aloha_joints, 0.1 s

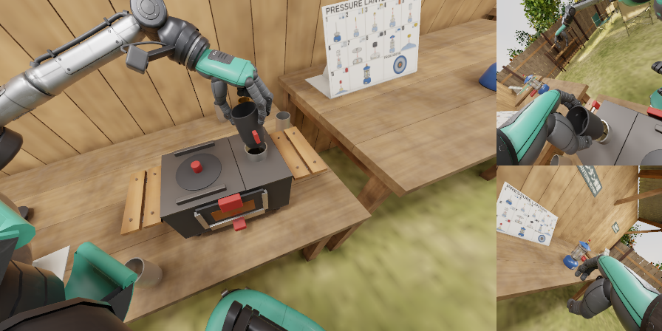R joints 123 98 -90 117 71 -47 27, 558 -416 367, 46 0 -89, 89 1 46, 46, tips 16 16 124, 24 77 126, 6 77 125, -10 40 66, -21 40 59. L joints 101 78 -74 113 127 -66 -46, 465 197 292, 4 -19 -98, -20 96 -20, 47, tips 15 -13 125, 24 -75 126, 6 -74 125, -10 -43 56, -22 -42 51. Torso joints 147. Base. Head 26 37. Camera 187 38 519, 54 35 -77, 42 -90 -11
[1.757, 1.360, -1.286, 1.979, 2.223, -1.149, -0.809, 0.48, 0.015, -0.013, 0.125, 0.024, -0.075, 0.126, 0.006, -0.074, 0.125, -0.010, -0.043, 0.056, -0.022, -0.042, 0.051, 2.152, 1.704, -1.567, 2.048, 1.243, -0.827, 0.464, 0.48, 0.016, 0.016, 0.124, 0.024, 0.077, 0.126, 0.006, 0.077, 0.125, -0.010, 0.040, 0.066, -0.021, 0.040, 0.059, 0.147, 0.000, 0.000, 0.000, 0.452, 0.648]

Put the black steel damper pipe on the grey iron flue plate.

[1.755, 1.359, -1.287, 1.977, 2.224, -1.146, -0.803, 0.33, 0.018, -0.053, 0.112, 0.022, -0.053, 0.120, 0.006, -0.054, 0.118, -0.010, -0.043, 0.055, -0.022, -0.042, 0.051, 2.152, 1.705, -1.567, 2.048, 1.243, -0.827, 0.464, 0.48, 0.015, 0.016, 0.124, 0.024, 0.078, 0.126, 0.006, 0.077, 0.125, -0.010, 0.040, 0.066, -0.021, 0.039, 0.059, 0.147, 0.000, 0.000, 0.000, 0.452, 0.648]
